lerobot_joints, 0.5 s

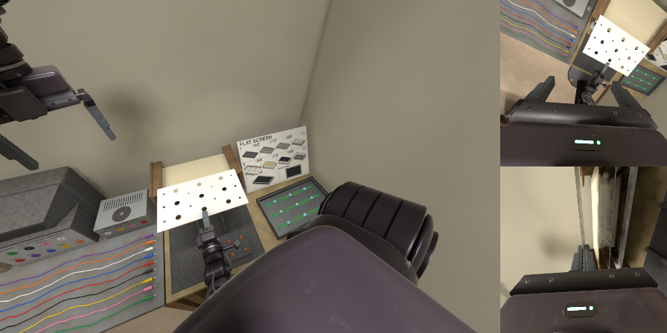R joints -18 0 -41 91 64 17 -84, 453 -133 200, 92 -38 0, 0 0 -100, 1. L joints 148 -6 -134 68 -77 71 147, 512 25 603, 0 0 -100, 0 -100 0, 110. Torso joints 921. Base. Head -43 47. Camera 114 -55 806, 50 -46 -73, -68 -73 0
{"right_j1.pos": -18.1, "right_j2.pos": -0.4, "right_j3.pos": -40.8, "right_j4.pos": 90.6, "right_j5.pos": 64.0, "right_j6.pos": 16.5, "right_j7.pos": -83.6, "right_grip.pos": 1, "left_j1.pos": 148.2, "left_j2.pos": -5.8, "left_j3.pos": -134.5, "left_j4.pos": 67.5, "left_j5.pos": -76.8, "left_j6.pos": 71.0, "left_j7.pos": 146.6, "left_grip.pos": 100, "t1.pos": 921.1, "forward.pos": 0.0, "left.pos": 0.0, "turn_left.pos": 0.0, "pan.pos": -42.8, "tilt.pos": 47.0}

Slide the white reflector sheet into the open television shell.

{"right_j1.pos": -33.1, "right_j2.pos": 9.8, "right_j3.pos": -44.2, "right_j4.pos": 102.7, "right_j5.pos": 67.2, "right_j6.pos": 20.4, "right_j7.pos": -80.1, "right_grip.pos": 0, "left_j1.pos": 148.0, "left_j2.pos": -6.0, "left_j3.pos": -134.7, "left_j4.pos": 67.3, "left_j5.pos": -76.7, "left_j6.pos": 71.1, "left_j7.pos": 146.6, "left_grip.pos": 100, "t1.pos": 921.1, "forward.pos": -0.1, "left.pos": 0.1, "turn_left.pos": 0.0, "pan.pos": -42.8, "tilt.pos": 47.0}
